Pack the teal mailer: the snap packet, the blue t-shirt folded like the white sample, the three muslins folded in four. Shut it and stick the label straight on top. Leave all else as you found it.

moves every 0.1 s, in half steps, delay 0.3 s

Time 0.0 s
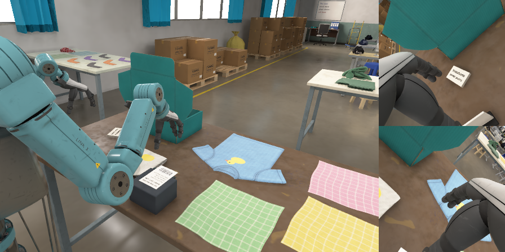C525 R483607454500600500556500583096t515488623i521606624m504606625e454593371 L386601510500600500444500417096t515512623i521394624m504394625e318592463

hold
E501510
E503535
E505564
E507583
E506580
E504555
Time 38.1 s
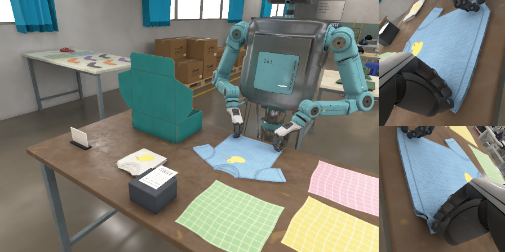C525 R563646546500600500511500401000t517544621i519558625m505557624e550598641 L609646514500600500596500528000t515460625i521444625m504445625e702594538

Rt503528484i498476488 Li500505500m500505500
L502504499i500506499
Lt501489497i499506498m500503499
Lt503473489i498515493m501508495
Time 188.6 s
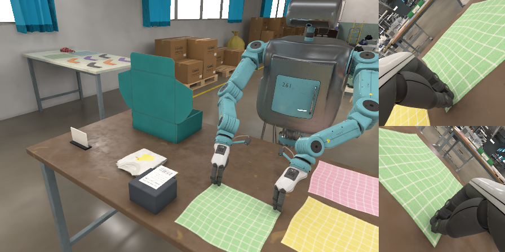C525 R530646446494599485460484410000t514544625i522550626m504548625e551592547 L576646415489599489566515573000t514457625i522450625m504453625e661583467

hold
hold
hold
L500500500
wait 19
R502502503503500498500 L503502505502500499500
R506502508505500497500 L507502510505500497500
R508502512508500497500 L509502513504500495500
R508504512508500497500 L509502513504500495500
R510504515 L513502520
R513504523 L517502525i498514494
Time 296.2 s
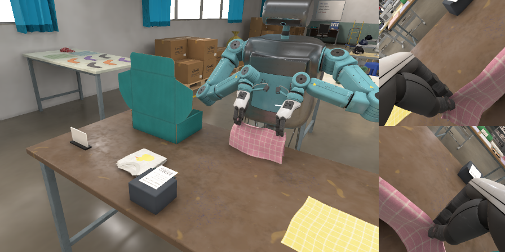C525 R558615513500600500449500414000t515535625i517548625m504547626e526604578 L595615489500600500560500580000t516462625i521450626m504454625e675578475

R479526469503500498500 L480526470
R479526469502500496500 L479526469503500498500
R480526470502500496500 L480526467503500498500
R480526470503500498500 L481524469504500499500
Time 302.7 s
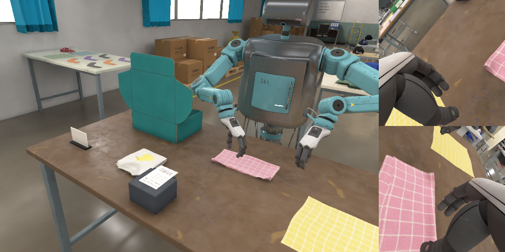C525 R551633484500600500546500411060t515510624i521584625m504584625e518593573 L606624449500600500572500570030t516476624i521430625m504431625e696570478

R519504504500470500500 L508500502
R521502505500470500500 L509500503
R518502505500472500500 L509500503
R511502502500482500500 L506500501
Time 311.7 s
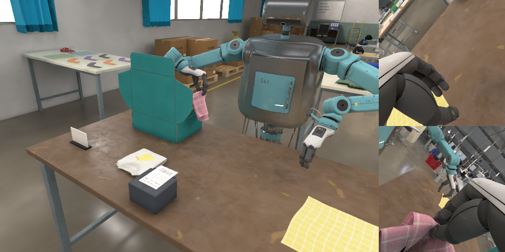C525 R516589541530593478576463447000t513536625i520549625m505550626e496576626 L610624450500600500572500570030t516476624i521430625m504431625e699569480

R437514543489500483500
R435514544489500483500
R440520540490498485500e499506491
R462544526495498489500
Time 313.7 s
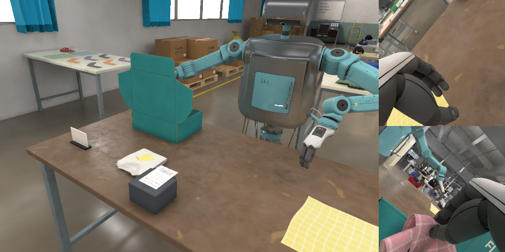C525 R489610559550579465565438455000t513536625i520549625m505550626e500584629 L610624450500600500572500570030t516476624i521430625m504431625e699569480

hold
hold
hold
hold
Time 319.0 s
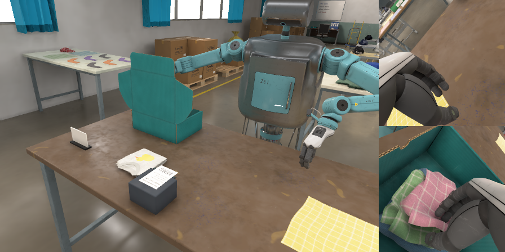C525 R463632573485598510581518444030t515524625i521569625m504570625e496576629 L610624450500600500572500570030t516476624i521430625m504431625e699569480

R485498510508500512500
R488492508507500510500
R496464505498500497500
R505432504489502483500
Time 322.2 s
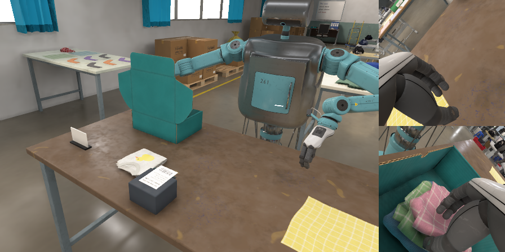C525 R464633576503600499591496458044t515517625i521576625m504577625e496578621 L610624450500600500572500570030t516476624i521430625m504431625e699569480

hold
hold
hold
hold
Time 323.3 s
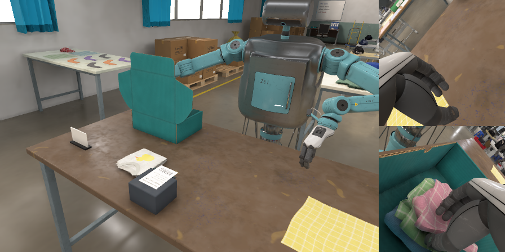C525 R464636576503600498591496458034t515523625i521572625m504572625e497579621 L610624450500600500572500570030t516476624i521430625m504431625e699569480

R505500497499500498500t500505500i500496500m500495500
R506500498499500498500t500505500i500496500m500495500
R506500498498500497500t500505500i500496500m500495500
R505500497498500497500t500505500i500496500m500495500
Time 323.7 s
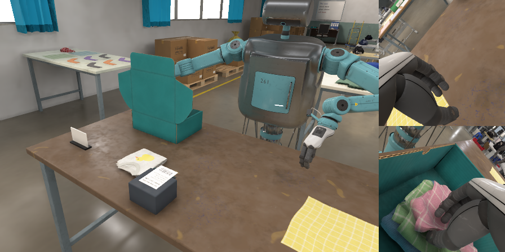C525 R466636575504600498591495458024t515528625i521568625m504567625e496579621 L610624450500600500572500570030t516476624i521430625m504431625e699569480

R505502497499500496500t500505500i500496500m500495500
R506502498498500494500t500505500i500496500m500495500
R506500498497500495500t500505500i500496500m500495500
R504500499497500495500t499506500i500496500m500495500
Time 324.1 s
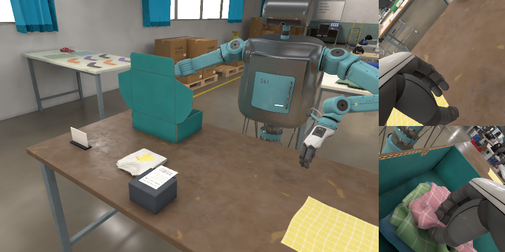C525 R467636575506600497591493458013t516534625i521563625m504561625e497579622 L610624450500600500572500570030t516476624i521430625m504431625e699569480

R503500498497500492500t499506500i500495500m500495500
Rt500507499i500495500m500494499
Rt500506499i500495500m500494499
Rt500505499i500494500m500494499
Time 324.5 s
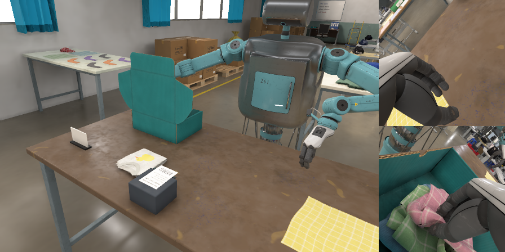C525 R468636574510599495590489458003t515539625i521558625m504555626e497580621 L610624450500600500572500570030t516476624i521430625m504431625e699569480

Rt500503499i500493499m500494499
Ri500492498
Rt500511497m500496498
Rt501518494i499490496m500495496
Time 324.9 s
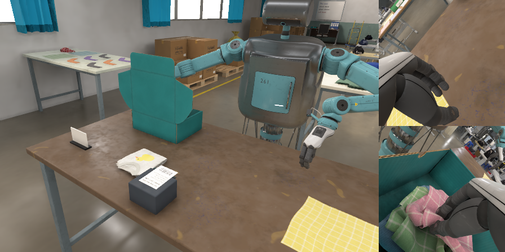C525 R468636574513599494590486458000t515540626i521555627m504551627e497580619 L610624450500600500572500570030t516476624i521430625m504431625e699569480

Rt502523492i498487495m501493496
Rm501493496
hold
hold
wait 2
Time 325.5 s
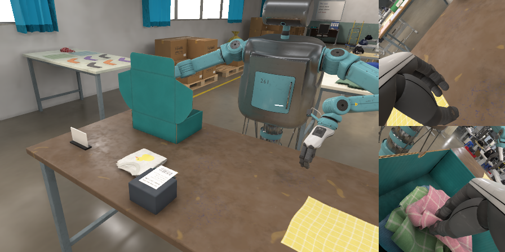C525 R468636574513599494590486458000t515540626i520553626m504549626e497580619 L610624450500600500572500570030t516476624i521430625m504431625e699569480

R503486498
R507470496
R510462493501504502500
R515460490501508502500
R519460489501508502500
R519460489501508502500
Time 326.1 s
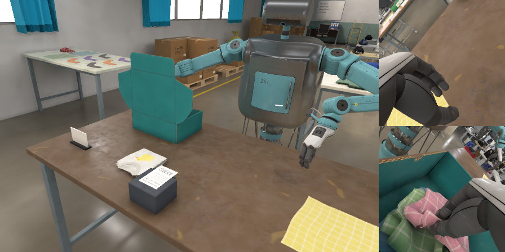C525 R469633574512599494590486459000t515540626i520553626m504549626e497579621 L610624450500600500572500570030t516476624i521430625m504431625e699569480

R519462489501508502500
R519460489501508502500
R520458487500508500500
R522456485500508500500
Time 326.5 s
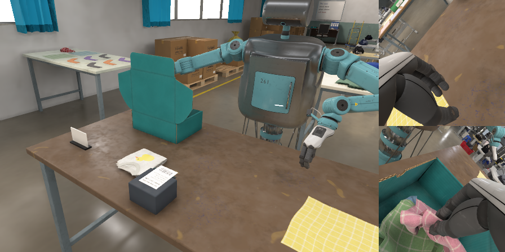C525 R473624571510599495588489453000t515540626i520553626m504549626e497576627 L610624450500600500572500570030t516476624i521430625m504431625e699569480

R522454485500508500500
R523452487500508500500
R524452486497508499500
R523458487499506498500
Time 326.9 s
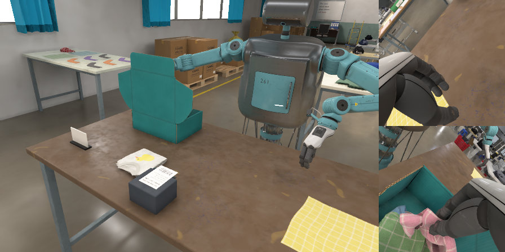C525 R477615569509599495585490448000t515540626i520553626m504549626e497573632 L610624450500600500572500570030t516476624i521430625m504431625e699569480

R513474491499504498500
hold
R500500500500500500500
hold
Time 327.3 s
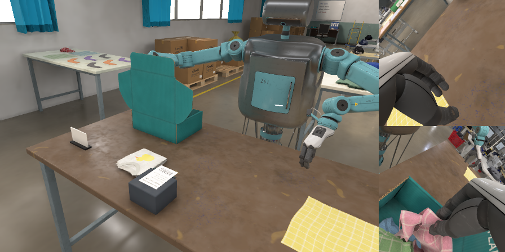C525 R482606566508599494582490444000t515540626i520553626m504549626e497570635 L610624450500600500572500570030t516476624i521430625m504431625e699569480

hold
hold
hold
hold
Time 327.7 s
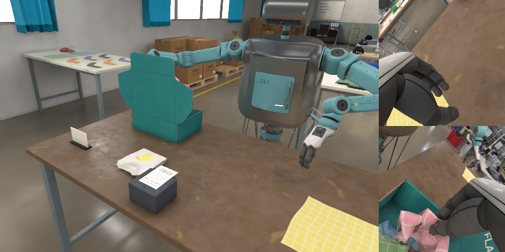C525 R482604565509599494582490443000t515540626i520553626m504549626e496570635 L610624450500600500572500570030t516476624i521430625m504431625e699569480

R513476491
R526454482
R531444479e494484494
R533446478
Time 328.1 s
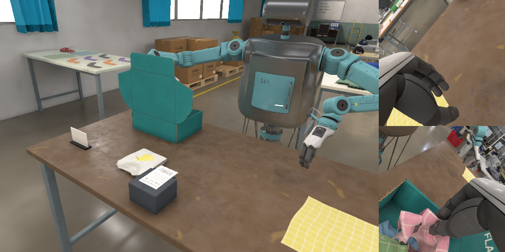C525 R482604565509599494582490443000t515540626i520553626m504549626e496570635 L610624450500600500572500570030t516476624i521430625m504431625e699569480

R531446479
R535450476
R546468469
R558488458
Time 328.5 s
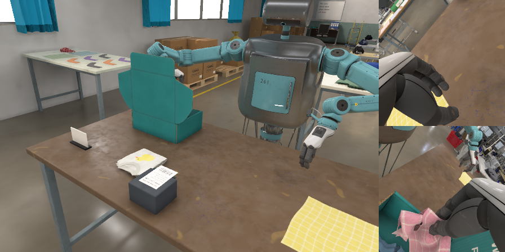C525 R488594561508599494582490443000t515540626i520553626m504549626e495567634 L610625450500600500572500570030t516476624i521430625m504431625e699569480

R563498455
R565500453
R565500453
R566500455
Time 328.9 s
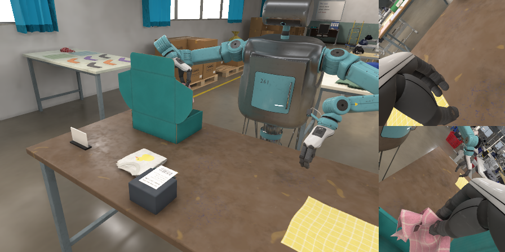C525 R498587555508600494582490443000t515540626i520553626m504549626e494568629 L610624450500600500572500570030t516476624i521430625m504431625e699569480

R566500455
R563500455
R565500453
R564504452
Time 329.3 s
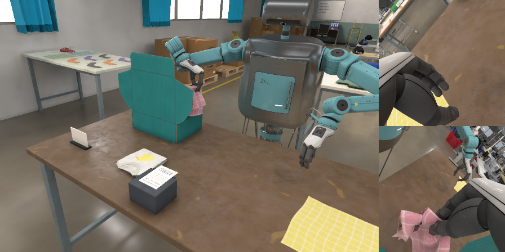C525 R512587545508599494582490443000t515540626i520553626m504549626e494572621 L610624450500600500572500570030t516476624i521430625m504431625e699569480

R556520447501500502500
R548536443502500503500
R543546439503500505500
R545546438503500505500
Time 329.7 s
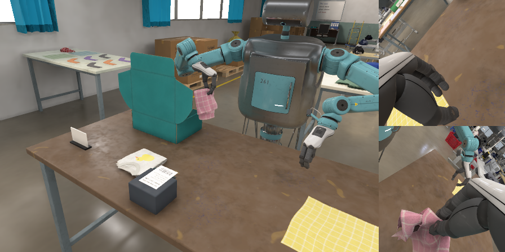C525 R526587535508599494582490443000t515540626i520553626m504549626e495576610 L610624450500600500572500570030t516476624i521430625m504431625e699569480

R545546438502500506500
R543546439503500508500
R543546439503500508500
R543546442503500505500
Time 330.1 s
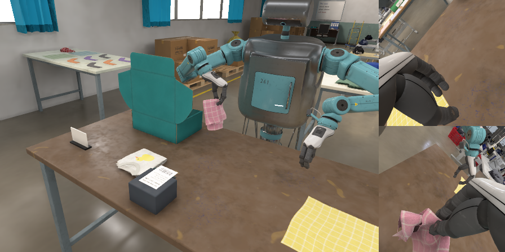C525 R536596522505600497582494443000t515540626i520553626m504549626e498581597 L610624450500600500572500570030t516476624i521430625m504431625e699569480

R532548454504502507500
R520546469504502509500
R515546475505500511500
R516546477506500508500
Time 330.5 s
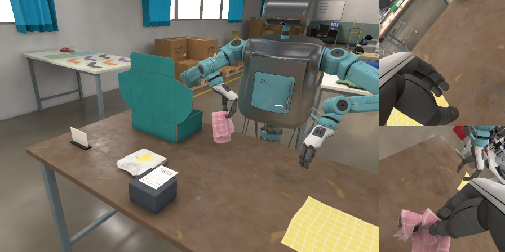C525 R545606509500600500582500443000t515540626i520553626m504549626e505584584 L610624450500600500572500570030t516476624i521430625m504431625e699569480

R521538478504500507500
R527532479503500505500
R531528479503500505500e518500473
R533528478503500505500
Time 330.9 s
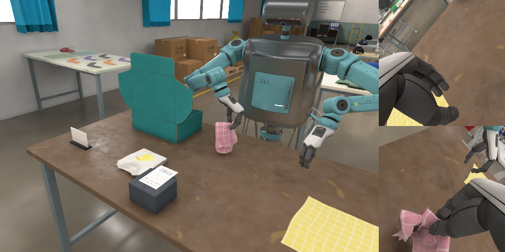C525 R549616503494600505582508443000t515540626i520553626m504549626e510586577 L610624450500600500572500570030t516476624i521430625m504431625e699569480

R530528477501500504500
R531528479502500503500
R533528480503500505500
R533528478
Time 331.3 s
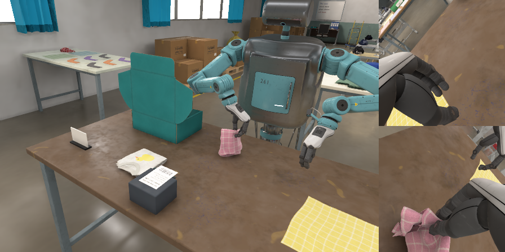C525 R555622499490599508581513443000t515540626i520553626m504549626e514587571 L610625450500600500572500570030t516476624i521430625m504431625e699569480

R533530478501500504500
R531528479503500505500
R531528479503500505500
R531528479502500503500
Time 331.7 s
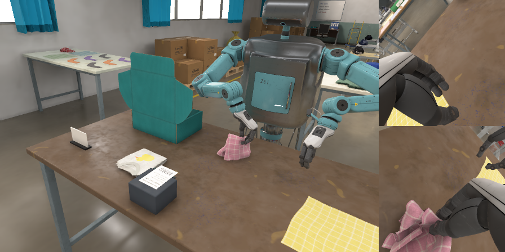C525 R562628494487599509581516443000t515540626i520553626m504549626e520588566 L610624450500600500572500570030t516476624i521430625m504431625e699569480

R533530480502500503500
R531528479501500504500
R531528479502500506500
R531528479503500505500
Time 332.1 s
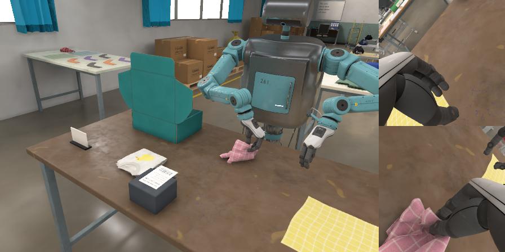C525 R568635490484598512580520444000t515540626i520553626m504549626e527589560 L610624450500600500572500570030t516476624i521430625m504431625e699569480

R531528479502500503500e535488474
R530526480502500503500e531482474
R518516488
R507506496
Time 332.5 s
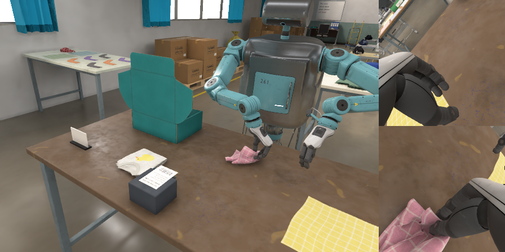C525 R575641485480597514580524444000t515540626i520553626m504549626e536589555 L610624450500600500572500570030t516476624i521430625m504431625e699569480

hold
hold
hold
hold
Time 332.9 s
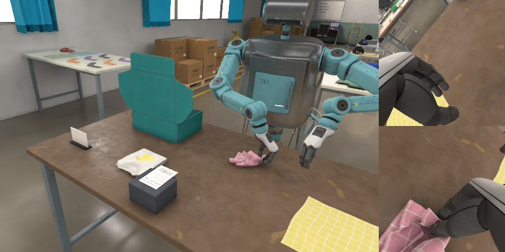C525 R579644483479597515579526445000t515540626i520553626m504549626e540587551 L610624450500600500572500570030t516476624i521430625m504431625e699569480

hold
R500502500
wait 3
R502500499t501518493i500489495m500496497
R503500498499500498500t501505497i501503500m500505499e496492498
R505500497498500497500t500490499i501512500m500517501e493490497
R504500495498500497500t500484499i500515499m500514499e494492499
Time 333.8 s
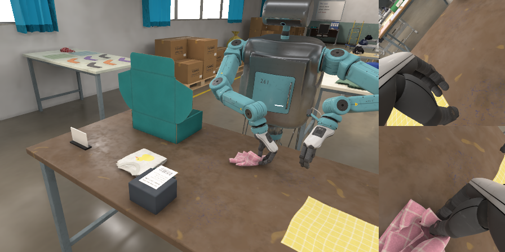C525 R579644483479597515579526445000t515540626i520553626m504549626e540587551 L610624450500600500572500570030t516476624i521430625m504431625e699569480

R505500497498500497500t499482500i500514499m500515500e494494499
R505500497498500497500t500490499i500507499e494492499
R503498498498500497500t500496500m500504500e494492499
R505498497498500497500m500501500e496492498
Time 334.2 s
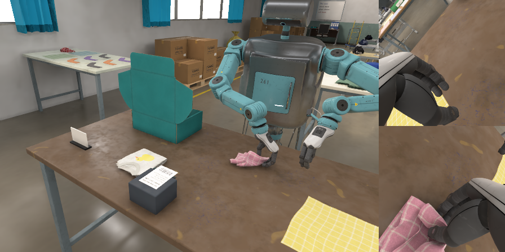C525 R580644482481597514580524444019t515531625i521565626m504563625e539585551 L610625450500600500572500570030t516476624i521430625m504431625e699569480

R510500493498500497500e502494496
R517500489497500495500e507494493
R518500488497500495500e510494493
R518500488497500495500e510494493
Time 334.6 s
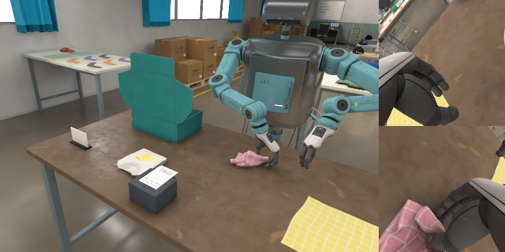C525 R581644481483598512580521444031t515524624i521569625m504569625e538584551 L610624450500600500572500570030t516476624i521430625m504431625e699569480

R518500488497500495500e510494493
R518494488496502493500e504490495
R508474490493508493500e481482501
R497452495492516491500
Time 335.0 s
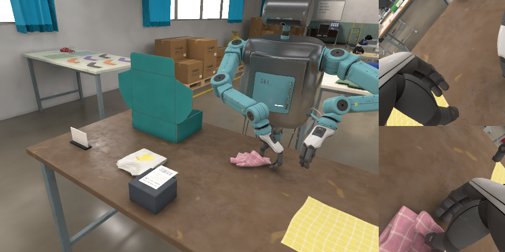C525 R585644479487599510581517444031t515524625i521569625m504569625e540583549 L610624450500600500572500570030t516476624i521430625m504431625e699569480

R489440498492522491500
R489438498492524491500
R491438497492522491500
R493442497493520490500
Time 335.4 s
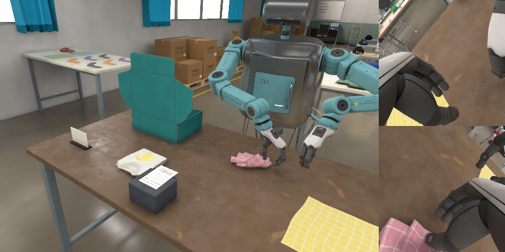C525 R587638477493600505577509437031t515524625i521569625m504569625e537579549 L610624450500600500572500570030t516476624i521430625m504431625e699569480

R494464499496512493500
hold
R500500500
hold
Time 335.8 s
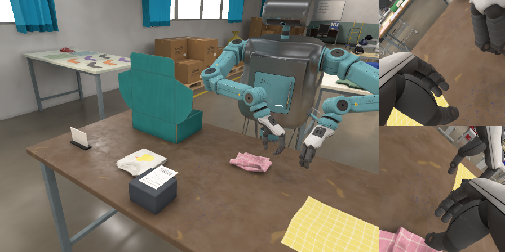C525 R585625476500600500566500425031t515524625i521569625m504569625e529576552 L610624450500600500572500570030t516476624i521430625m504431625e699569480

R496500501t500498500i500503500m500503500
R469494504504504502500
R441488509509506506500t500498500
R426484512510508508500e467474512
R426484512510508508500e467472515
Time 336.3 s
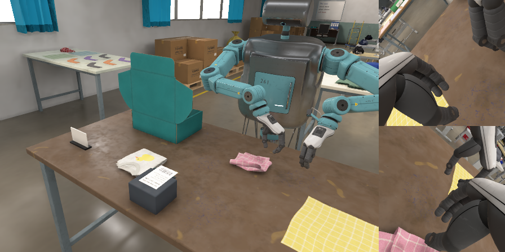C525 R584624476500600500566500425033t515523624i521571625m504571625e528576553 L610624450500600500572500570030t516476624i521430625m504431625e699569480

R426484512510508508500
R430486511510508508500
R456492506
R485496503
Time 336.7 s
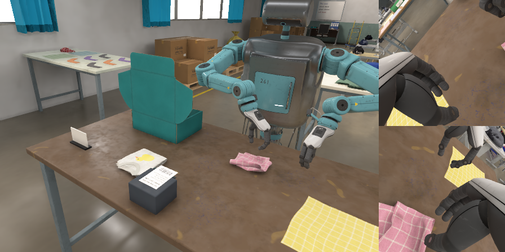C525 R568621479495600507561509421035t515522624i521572625m504572625e521572555 L610624450500600500572500570030t516476624i521430625m504431625e699569480

hold
hold
R522518497498490501500t500497500i500502500m500502500
R543534495496482498500t500494500i500506500m500506500
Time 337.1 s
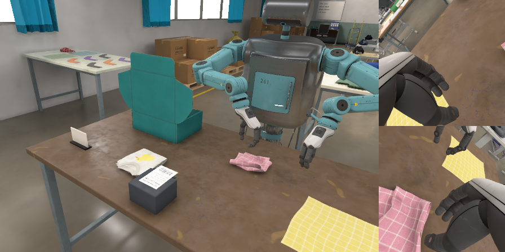C525 R561620480492599511558513420035t515522624i521572625m504572625e518569557 L610624450500600500572500570030t516476624i521430625m504431625e699569480

R553542496497478495500i500505500
R553542496497478495500
R553542496496478498500
R553542496496478498500
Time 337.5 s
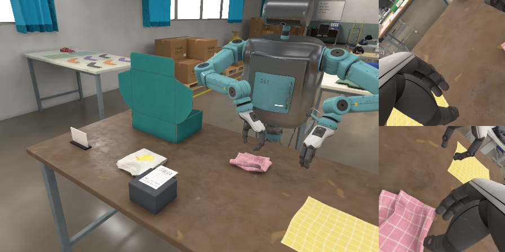C525 R566624479493599509565512425043t515518624i521576625m504576625e520571556 L610624450500600500572500570030t516476624i521430625m504431625e699569480

R553542496497478495500
R548542496497478495500
R530538499496486498500
R512534499
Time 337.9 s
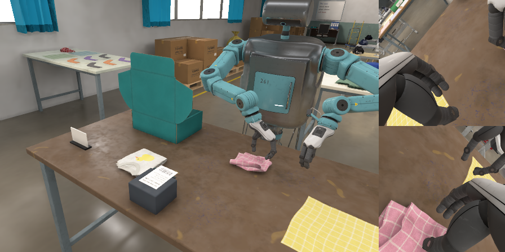C525 R578633478494600505577508436047t515516624i521578625m504578625e528577553 L610624450500600500572500570030t516476624i521430625m504431625e699569480

R500532500
R500532500
R500526500
R498520501
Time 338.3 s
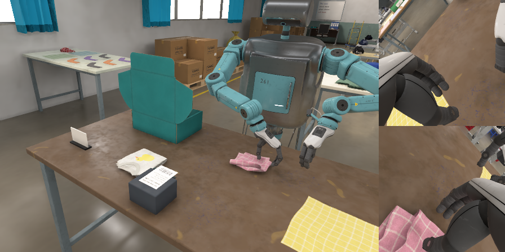C525 R583641478495600503582506443047t515516624i521578625m504578625e534582552 L610624450500600500572500570030t516476624i521430625m504431625e699569480

hold
hold
hold
R497500499t500507500i500495500m500495500
